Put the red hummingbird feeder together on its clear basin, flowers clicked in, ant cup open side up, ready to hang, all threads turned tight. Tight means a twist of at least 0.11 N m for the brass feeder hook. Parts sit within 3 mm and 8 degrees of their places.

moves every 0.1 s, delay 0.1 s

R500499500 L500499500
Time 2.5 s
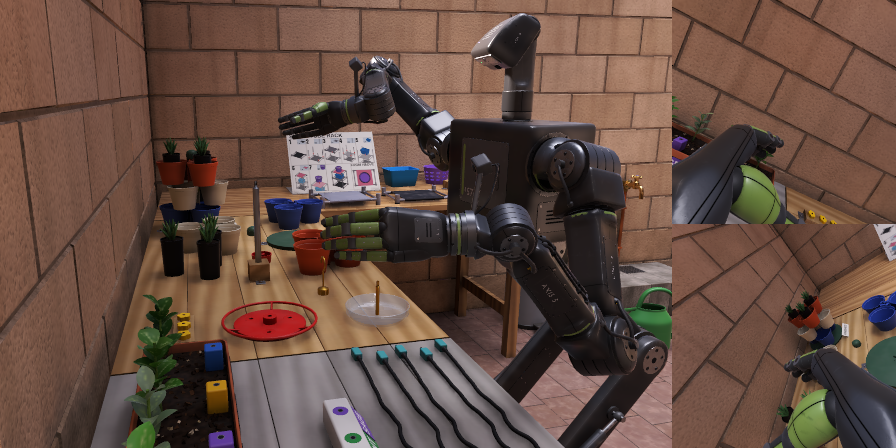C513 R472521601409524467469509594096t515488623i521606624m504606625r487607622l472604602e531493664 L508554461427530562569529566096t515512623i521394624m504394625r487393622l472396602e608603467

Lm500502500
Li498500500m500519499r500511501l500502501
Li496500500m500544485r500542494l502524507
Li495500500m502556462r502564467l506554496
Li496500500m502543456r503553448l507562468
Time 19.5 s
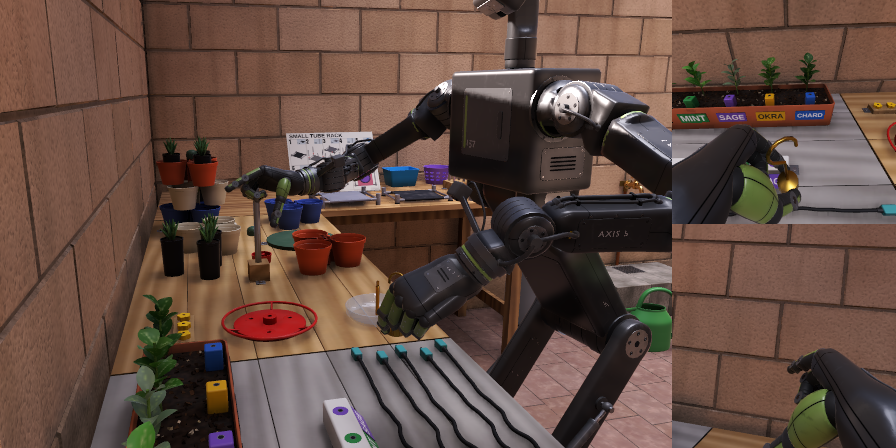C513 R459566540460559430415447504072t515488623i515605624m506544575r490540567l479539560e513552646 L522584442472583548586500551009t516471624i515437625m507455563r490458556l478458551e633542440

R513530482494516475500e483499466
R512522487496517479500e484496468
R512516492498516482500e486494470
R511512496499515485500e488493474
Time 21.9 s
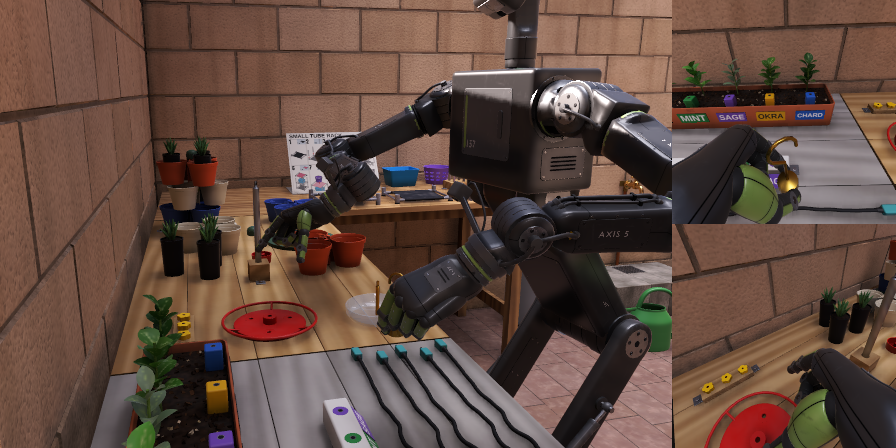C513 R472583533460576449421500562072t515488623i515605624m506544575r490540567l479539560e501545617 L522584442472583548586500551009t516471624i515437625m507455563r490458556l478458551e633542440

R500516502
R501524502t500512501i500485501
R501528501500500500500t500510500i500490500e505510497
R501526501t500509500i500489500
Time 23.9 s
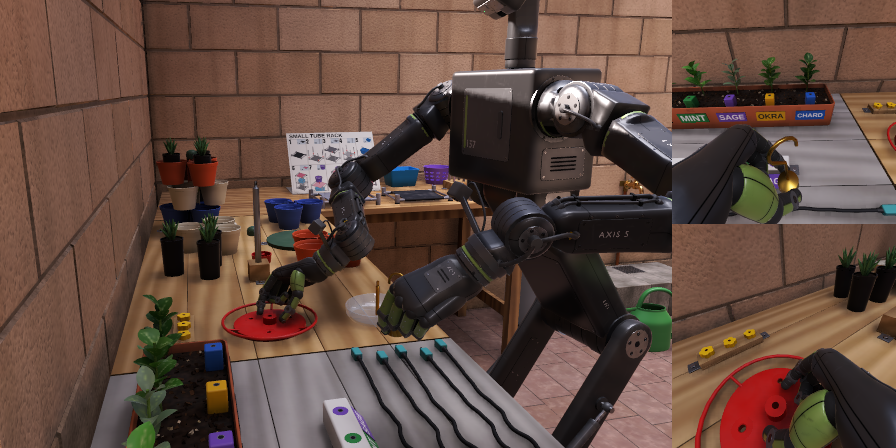C513 R469612522460577449421500561030t515515624i515578626m506544575r490540566l479539560e510559605 L522584442472583548586500551010t517471624i515437625m507455563r490457556l478458551e633542440

hold
hold
Rt500505501i500494500
R500498501
Rt500505500
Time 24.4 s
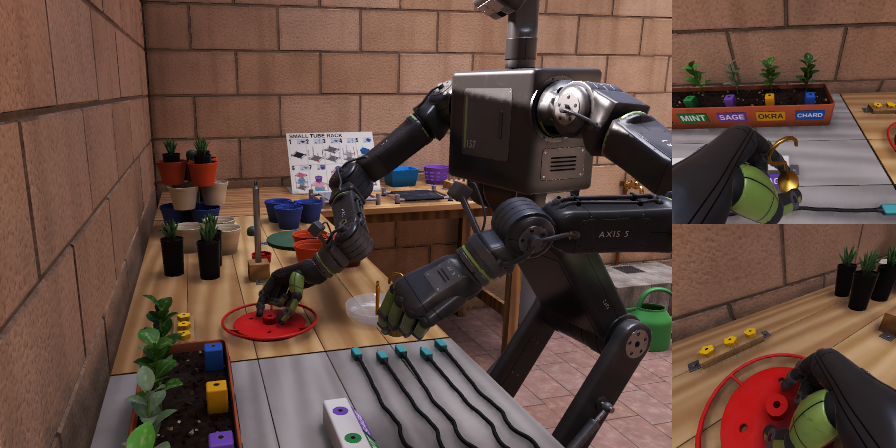C513 R468612522460577449421500561027t515517624i515575626m506544575r490540566l479539560e510559605 L522584442472583548586500551010t517471624i515437625m507455563r490457556l478458551e633542440

Rt500505500i500494500
Rt500505500i500494500
Ri500494500
Rt500505500i500494500
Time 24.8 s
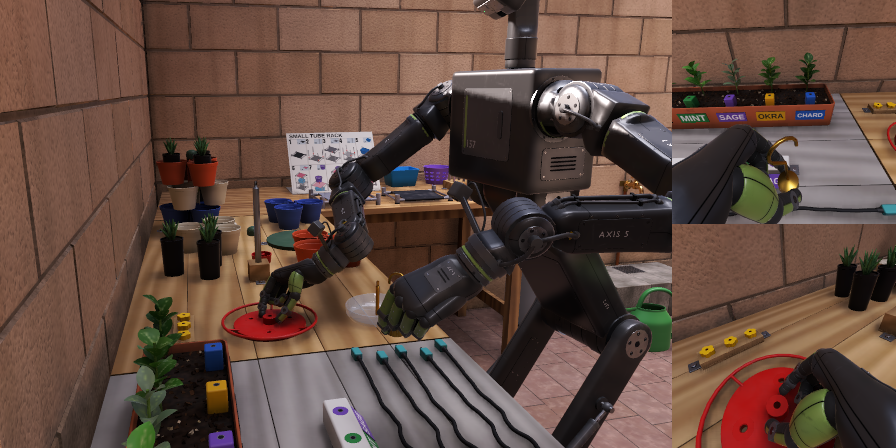C513 R468612522460577449421500562017t516524625i515568626m506544575r490540566l479539560e510559605 L522584442472583548586500551010t517471624i515437625m507455563r490457556l478458551e633542440

Rt500505500i500494500
Rt499506500i500494500
Rt499504499i500495499m500500499
R501498501t501511497i502488496m500500497r500501498l500500498
R501496501t502518494i503481493r500500497l501500497
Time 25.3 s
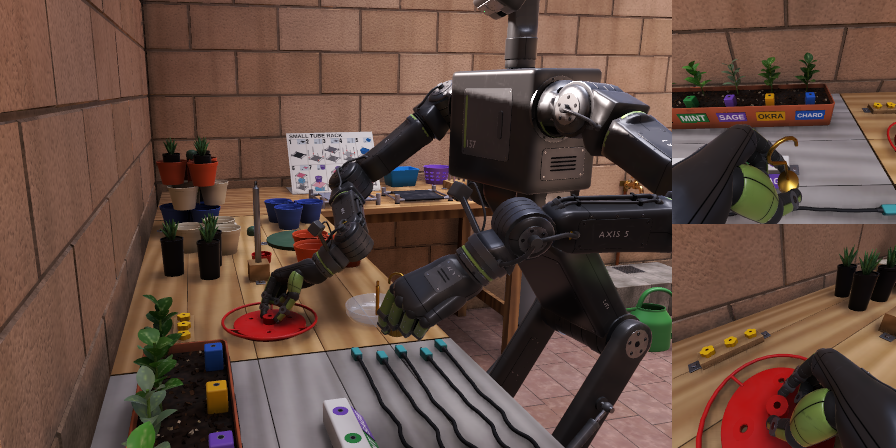C513 R468612522460576449421500562012t515527625i515564626m506544574r490540566l479539560e510559605 L522584442472583548586500551010t517471624i515437625m507455563r490457556l478458551e633542440

R500488501t502521493i503480492m500500497e495494500
R500481502500499500500t502522493i503479493m500500497r500500497l501501497e492491503
R503477504500494500500m500500497r500500497e491489513
R505476508500488500500m500500497l500500498e490487524 Lt500482494
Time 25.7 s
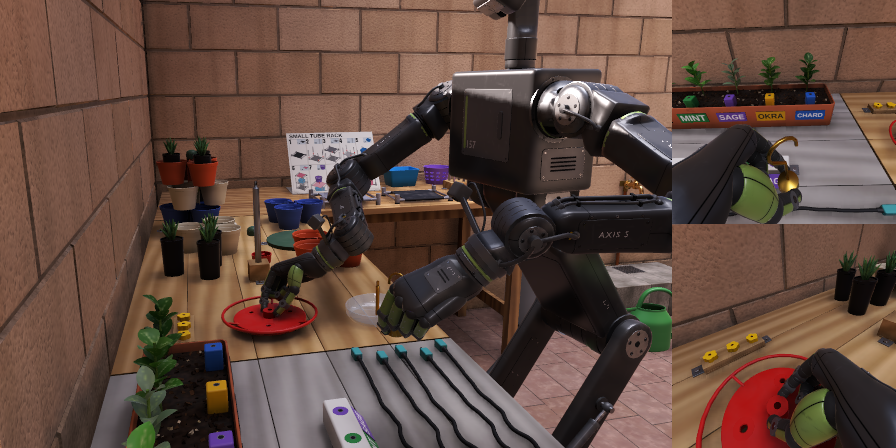C513 R469607522461577449420500560011t515528624i515563626m506544571r490540563l479540556e507556608 L522584442472583548586500551010t517471624i515437625m507455563r490457556l478458551e633542440

R507482510500484500500i504479492m500500497r500500497l500500498e491486531
R508490511500481500500
R508493511499481500500m500500497r500501497l500501498
R507493511499481500500
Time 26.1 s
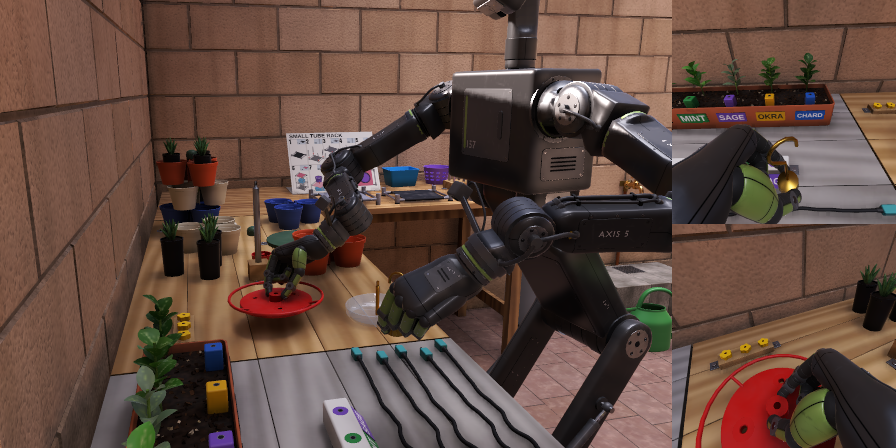C513 R472601526475577441408500539011t515527624i516562626m507544567r490540560l479540554e504551622 L522584442472583548586500551009t516471624i515437625m507455563r490457556l478458551e633542440

R507493511500481500500m500500497r500501498l500501498
R508492511500481500500e497482528
R508493510500481500500t503521493i502480492m500501498r500501498l500501498e498481526
R507493510500481500500e500482525
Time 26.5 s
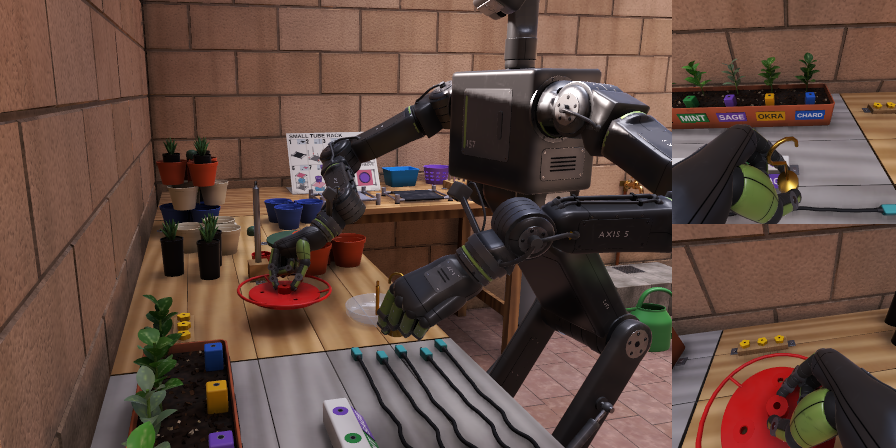C513 R476598530493577436401500511011t515527624i517562626m507544564r490541557l478541552e503544634 L522584442472583548586500551009t516471624i515437625m507455563r490457556l478458551e633542440

R507493511499481500500e500481522
R508493511499481500500m500500499r499502499e500481521
R508493510500481500500
R508493510500481500500
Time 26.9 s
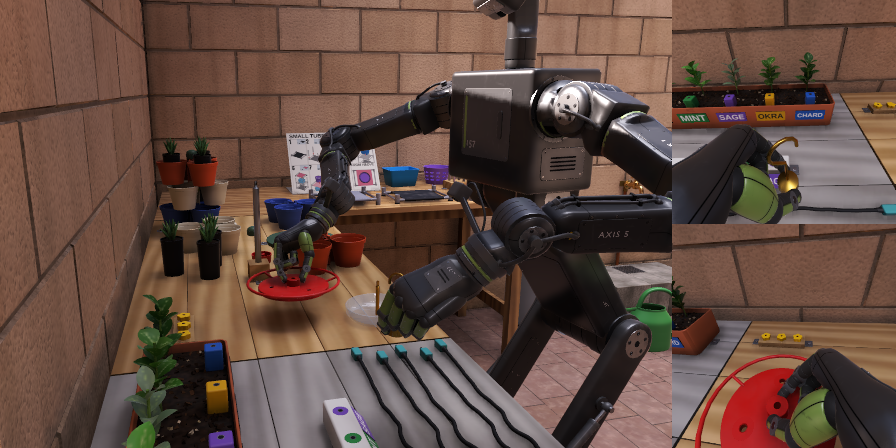C513 R480596535511577437401500483011t516527624i515562626m507545563r490543556l478542551e503536643 L522584442472583548586500551009t516471624i515437625m507455563r490457556l478458551e633542440

R508493510500481500500
R508493509500481500500
R508493508500481500500
R508493508500481500500
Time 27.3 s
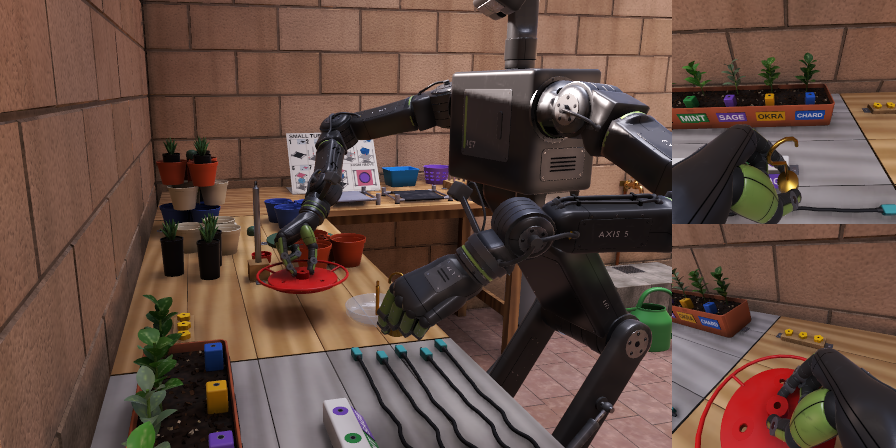C513 R484593539528577443410500456011t516528624i515562626m507545563r490543556l478542551e502525647 L522584442472583548586500551009t516471624i515437625m507455563r490457556l478458551e633542440

R508493508500480500500
R508492508499480500500
R508492509500481500500
R509493509500482500500e493466476
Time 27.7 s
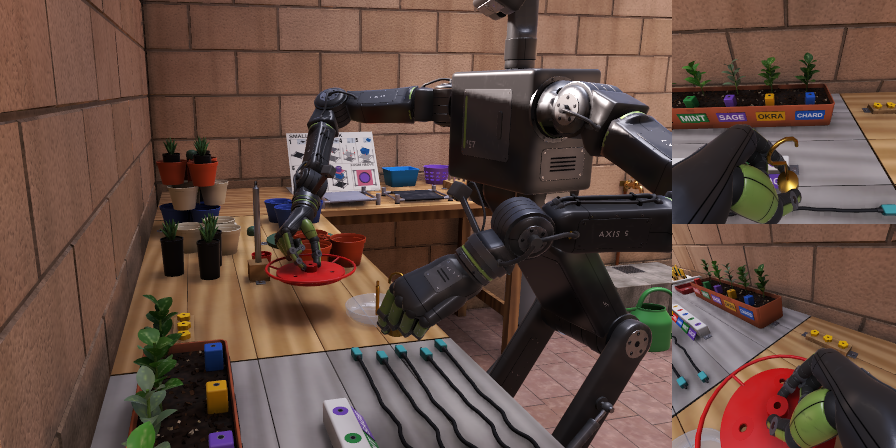C513 R487591542542577451424499435011t516528624i515562626m507545563r490543556l478542551e498512642 L522584442472583548586500551009t516471624i515437625m507455563r490457556l478458551e633542440

R509494508500482500500e496476481
R509495508500483500500e497484484
R507495506500487500500e498491489
R505497505501491500500e499497495
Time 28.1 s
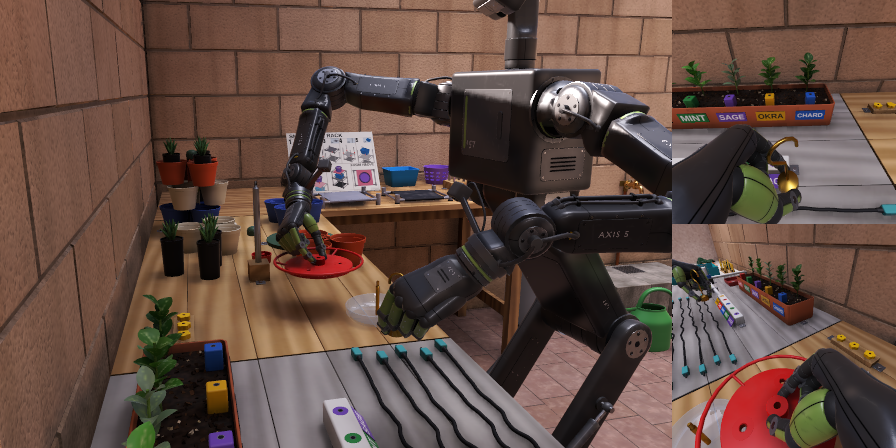C513 R491589546553577464444499417011t516528624i515562626m507545563r490543556l478542551e496500634 L522584442472583548586500551009t516471624i515437625m507455563r490457556l478458551e633542440

R503498503501495500500e499499496
hold
hold
hold
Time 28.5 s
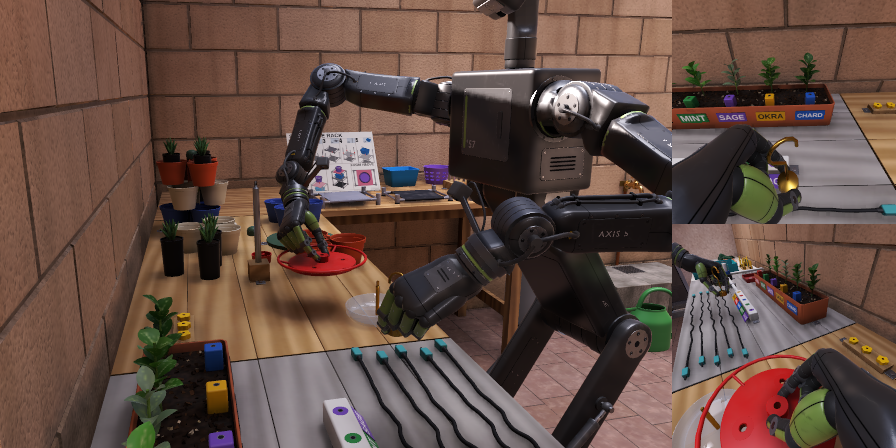C513 R492588547556577469451500413011t516528624i515562626m507545563r490543556l478542551e496499633 L522584442472583548586500551009t516471624i515437625m507455563r490457556l478458551e633542440

R509500498
R518501495500499500500e500508504
R528501491e500508504
R534501489499499500500
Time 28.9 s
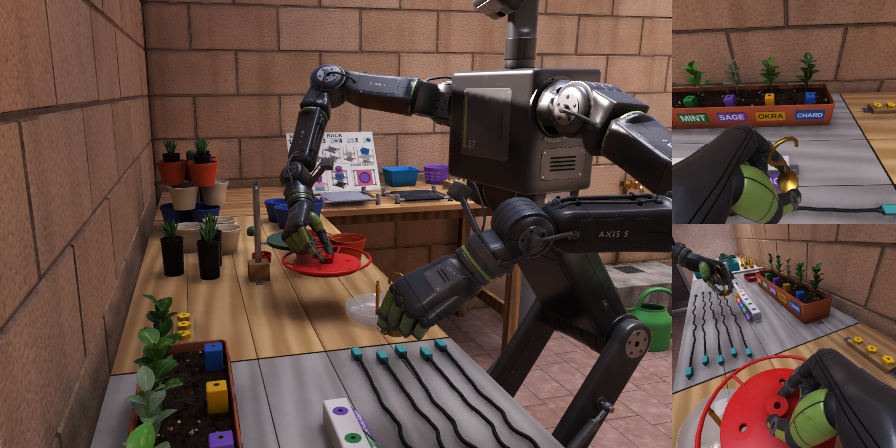C513 R497589545556577470452500412011t516528624i515562626m507545563r490543556l478542551e496501634 L522584442472583548586500551009t516471624i515437625m507455563r490457556l478458551e633542440

R538502488
R538502487500499500500
R537503487
R534505489500499500500
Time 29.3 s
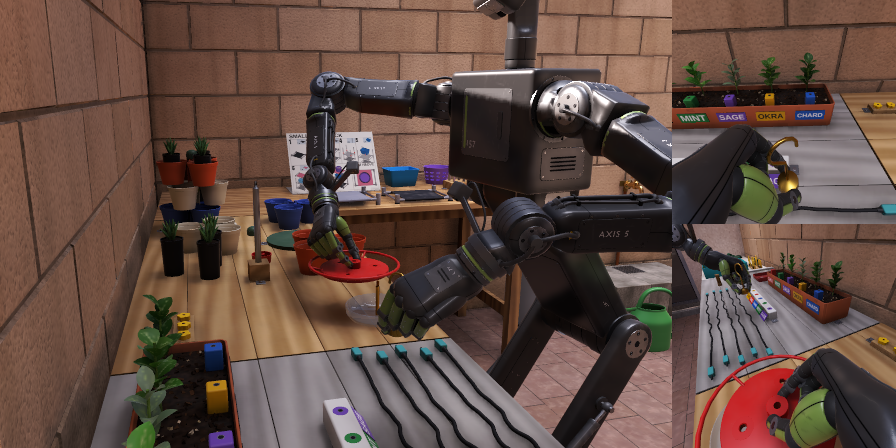C513 R513590540557577470453500411011t516528624i515562626m507545563r490543556l478542551e496506633 L522584442472583548586500551009t516471624i515437625m507455563r490457556l478458551e633542440

R523510494
R511515498t501521494
R503517500
R501517502
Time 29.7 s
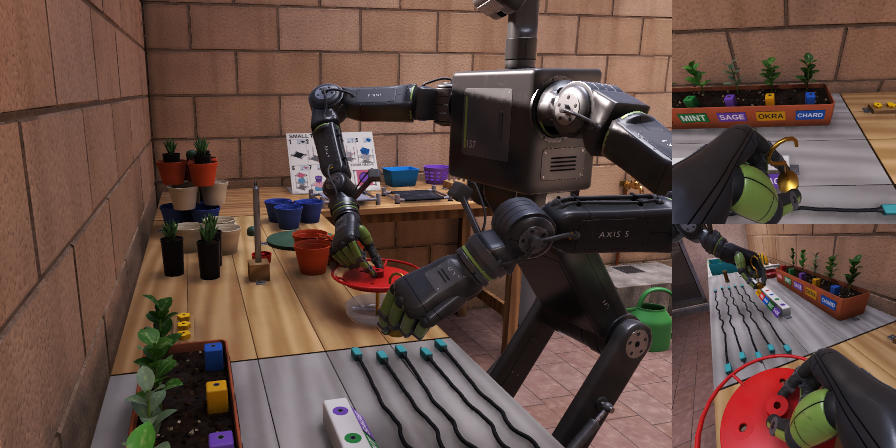C513 R522594537557577471454500411011t516527624i515562625m507545563r490543556l478542551e495513633 L523584442472583548586500551009t516471624i515437625m507455563r490457556l478458551e633542440

R500514501
R500513501
R500513501
R500513502
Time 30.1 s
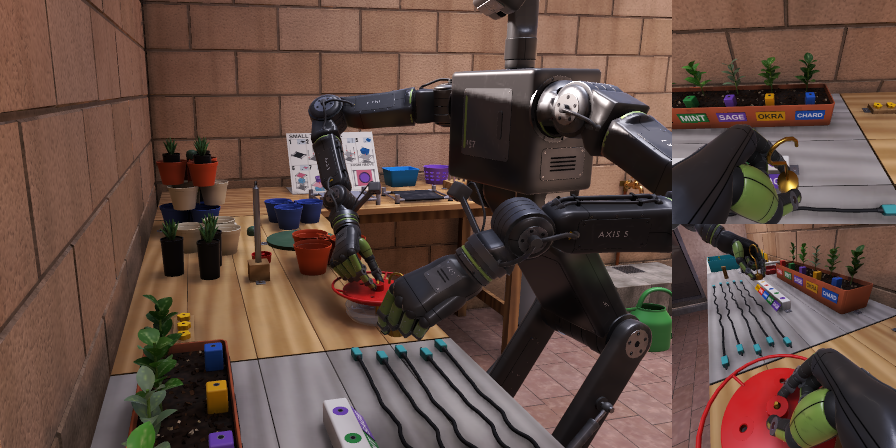C513 R522602537557577471454500411011t515527624i515562625m507545563r490543556l478542551e496521632 L522584442472583548586500551009t516471624i515437625m507455563r490457556l478458551e633542440

R500512502
R500511501
R500507501
hold
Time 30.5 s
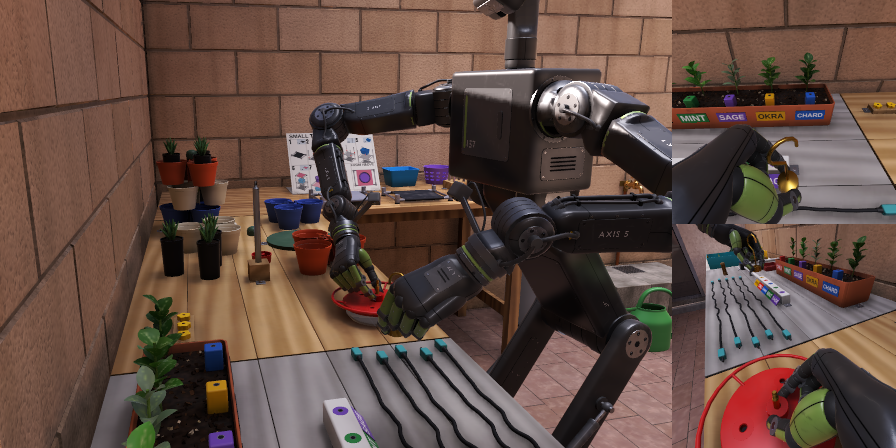C513 R522607537557577471454500411011t515527624i515562625m507545563r490543556l478542551e496525632 L522584442472583548586500551009t516471624i515437625m507455563r490457556l478458551e633542440

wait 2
Rt501519495i503483495
Rt500508499i501498500m500500502r500500501
Rt499488502i499517502m500498503r500499502l500499501
R501500501t499470501i498535500m500500506r500497506l501499504
Rt498463498i499533499m500499506r500499506l501498506
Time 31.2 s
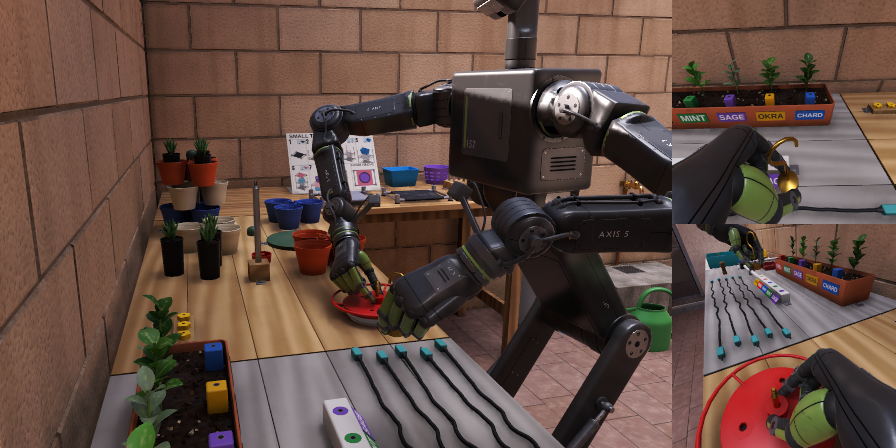C513 R522607537557577471454500411013t516527625i516566626m507544564r490543556l478542551e496525632 L522584442472583548586500551009t516471624i515437625m507455563r490457556l478458551e633542440

Rt499470497i500523497m500500506r500499504l501498507
Rt500483496i502513497m499500506r500500502
Rt501493498i501510497r500500502
Rr500500502
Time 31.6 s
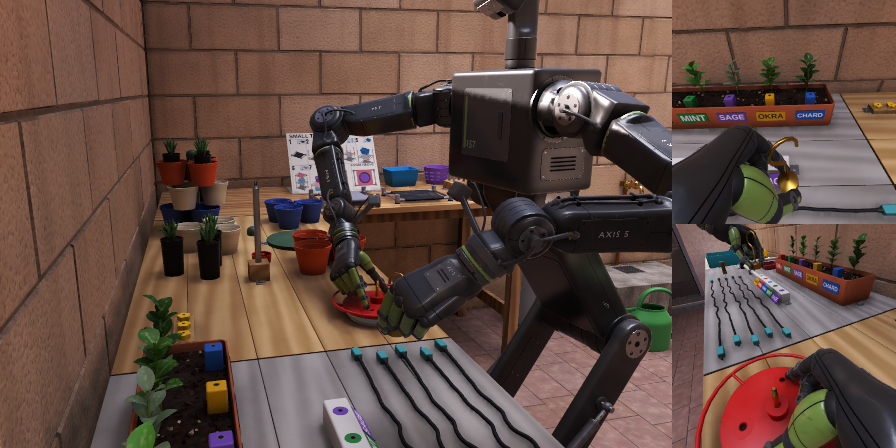C513 R522608537557577471454500411068t515489623i515599626m506544573r490541563l479539558e496525632 L522584442472583548586500551009t516471624i515437625m507455563r490457556l478458551e633542440

Rm500500501r500500502l500500501
Rr500500502
R500498501t500507502i500497501r500499502
R497492503t500516501i500488500
R494484504t500517499
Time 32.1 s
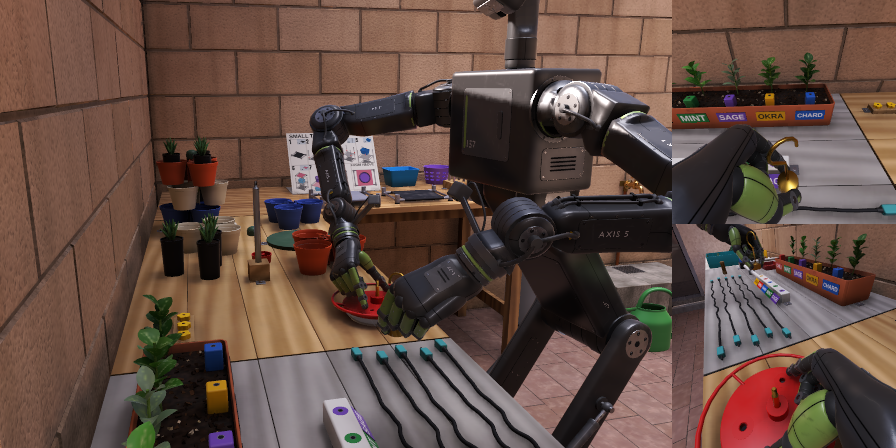C513 R521607537557577471454500411067t515490624i515600626m506544574r490540566l478539560e496524632 L522584442472583548586500551009t516471624i515437625m507455563r490457556l478458551e633542440

R491475506t500513496i500491497
R489469507t500509491i500490486
R492470506t500511484i500489482
R497476503t501511486i501490485
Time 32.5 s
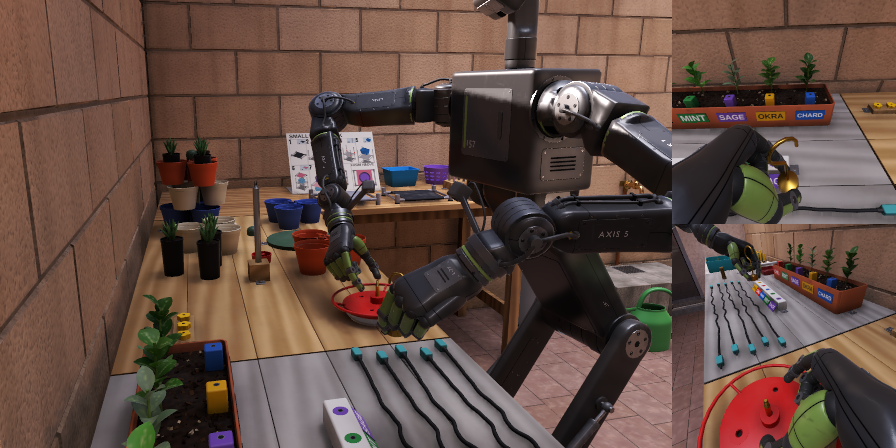C513 R518598539557577470454500411043t516507620i515586622m506544574r490540566l478539560e496515633 L522584442472583548586500551009t516471624i515437625m507455563r490457556l478458551e633542440

R500486501t501510492i501494495
R501494501t499502499i500498500m500500499r500500499l500500499
Rt499501499i500498500m501500500r500501500l501500500
Rt500503498i501496498r500500499
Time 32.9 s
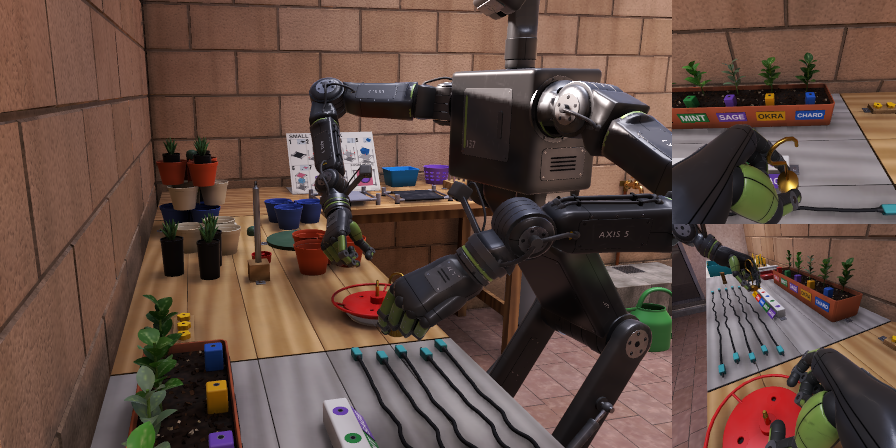C513 R517592539557577471454500411026t516518608i516575609m506544574r490540566l478539559e496508634 L522584442472583548586500551009t516471624i515437625m507455563r490457556l478458551e633542440

Rt501508497i501492497m500500498r500500498l501501498
Rt500501499i500498499m499500500r500499500l500501500 B500500502
Rt500504499i500496499m500500498r500500499l500500499 B499498510
Rt500498501i499503502m500500501r500500502l500499501 B498494523
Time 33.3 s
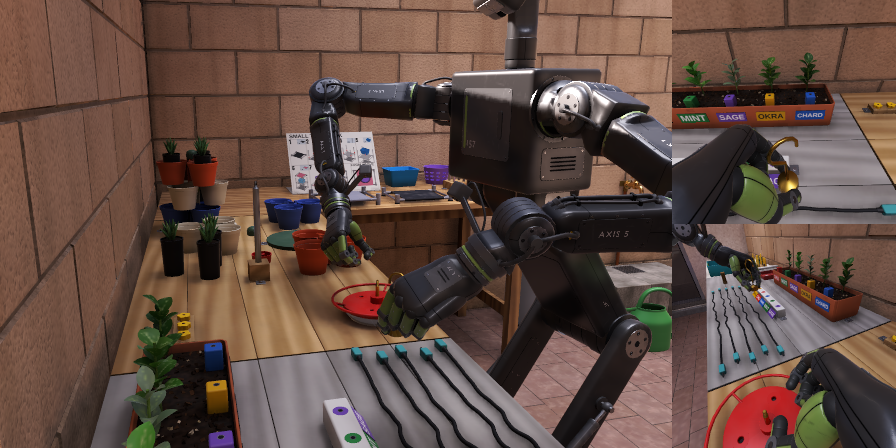C513 R517592539557577471454500411019t516523606i517570606m506544573r490540565l479540558e495508633 L523584442471583548586500552009t516471624i515437625m507455563r490457556l478458551e634542441

Ri500502501m500500501 B496490538
Rl500500501 B495487551
R501499502i500501500 B494484561
B494482567
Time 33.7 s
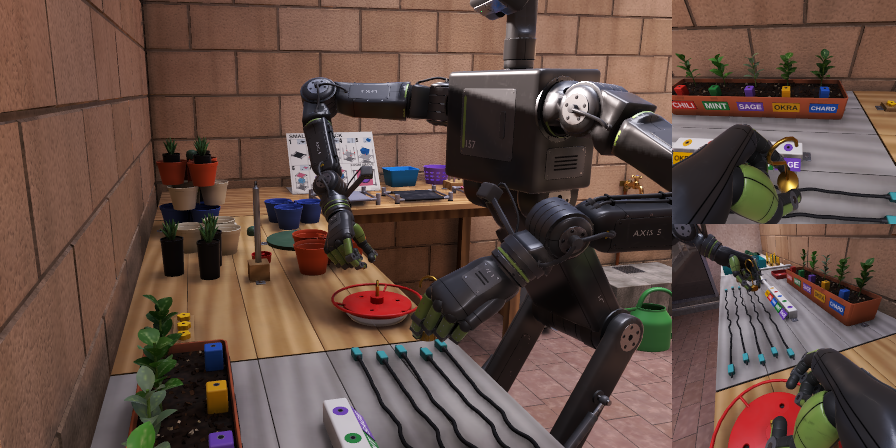C513 R521592534560577478466500406021t516522606i517572608m506544574r490540566l479539559e486508623 L539584438466583544578500562009t516471624i515437625m507455563r490457556l478458551e652542453

L500499501 B494481571
B494481572
B494482570
B494484564
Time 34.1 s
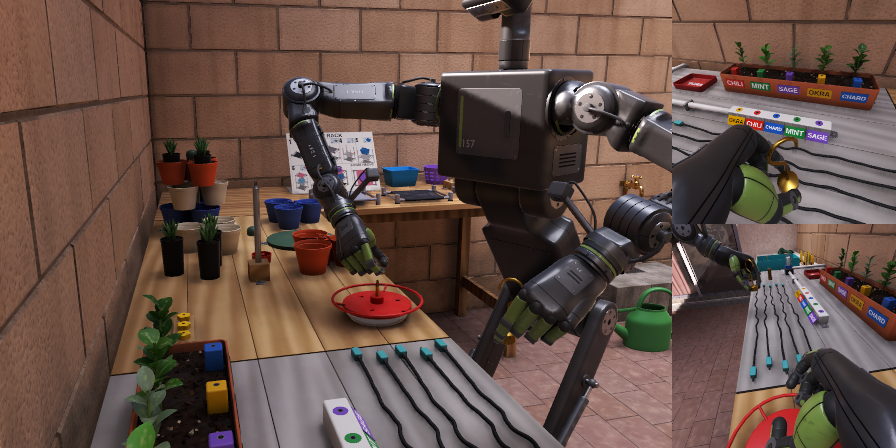C513 R528592525563577492487500401021t516522606i517572608m506544574r490540566l479539560e476508605 L567584436457583536563500577009t516471624i515437625m507455563r490457556l478458551e674542474

B495486556
B496489545
B497492531
B499496516
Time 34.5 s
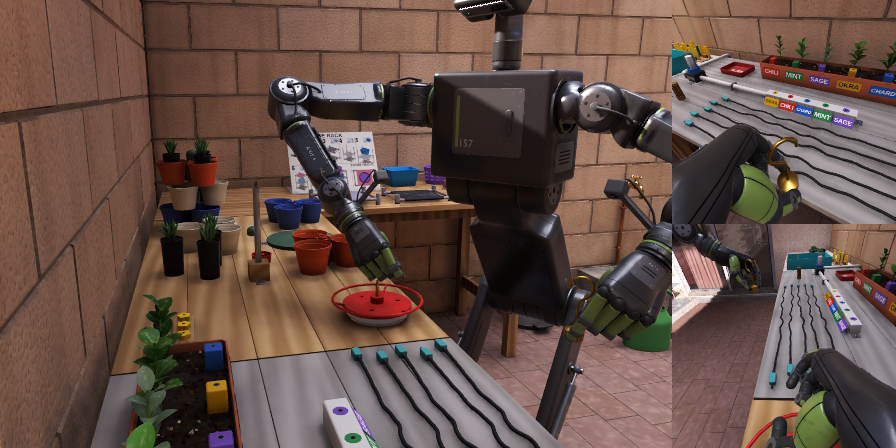C513 R535592521564577501501500400021t516522606i517572608m506544574r490540566l479539560e472508594 L586584438452583529551500586009t516471624i515437625m507455563r490457556l478458551e684542488

hold
hold
hold
hold
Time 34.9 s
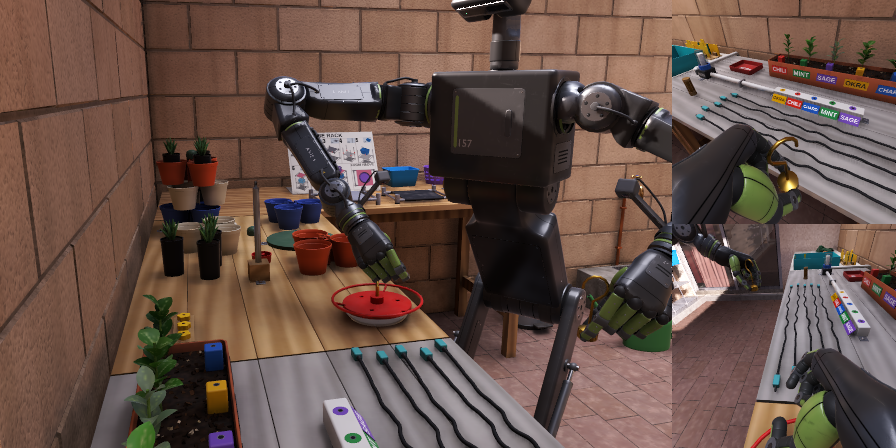C513 R536592520564577503504500400021t516522606i517572608m506544574r490540566l479539560e471508591 L589584438452583528549500587009t516471624i515437625m507455563r490457556l478458551e686542492

hold
hold
hold
hold
